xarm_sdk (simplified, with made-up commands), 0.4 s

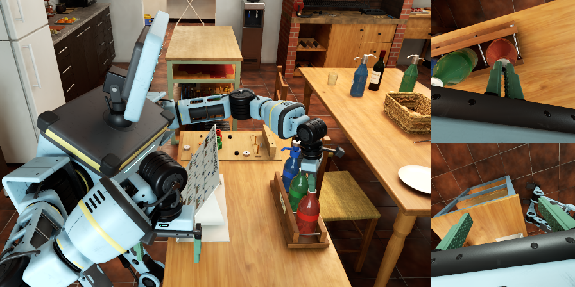R 421 -298 359, 0 -1 -100, -94 -34 0, 110. L 664 253 227, 16 -1 -99, -7 -100 0, 7. Base. Camera 699 -749 941, -31 80 -50, 93 37 2
right.set_servo_cartesian([420.7, -298.0, 359.0, 179.8, -0.5, -69.9])
right.set_gripper_position(850)
left.set_servo_cartesian([664.1, 253.2, 227.5, -179.9, -9.5, -4.1])
left.set_gripper_position(57)
base.move(0.0, 0.0, 0.0)

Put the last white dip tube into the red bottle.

right.set_servo_cartesian([420.5, -298.1, 359.2, 179.9, -0.5, -69.9])
left.set_servo_cartesian([662.3, 253.6, 231.0, -180.0, -9.3, -4.2])
left.set_gripper_position(150)
